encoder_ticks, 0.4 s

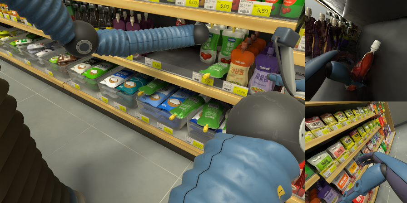R joints 30 24 -35 106 3 -32 110, 797 -17 657, 45 86 -26, 89 -46 0, 116, tips 15 -27 139, 23 111 142, 6 111 142, -11 111 137. L joints 40 17 10 54 117 87 -14, 762 786 487, 35 84 -41, 92 -40 -3, 77, tips 15 -14 147, 23 -106 142, 6 -106 142, -10 -110 138. Torso joints 209. Camera 468 -317 866, 10 81 -58, 99 -13 -2
2390,2325,1649,3251,2080,1684,3297,116,15,-27,139,23,111,142,6,111,142,-11,111,137,2500,2243,2166,2665,3382,3043,1889,77,15,-14,147,23,-106,142,6,-106,142,-10,-110,138,209

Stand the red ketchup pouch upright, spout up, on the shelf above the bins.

2390,2325,1649,3251,2080,1684,3297,116,15,-27,139,23,111,142,6,111,142,-11,111,137,2504,2243,2163,2658,3378,3044,1893,76,15,-15,148,23,-107,142,6,-106,142,-10,-110,138,209
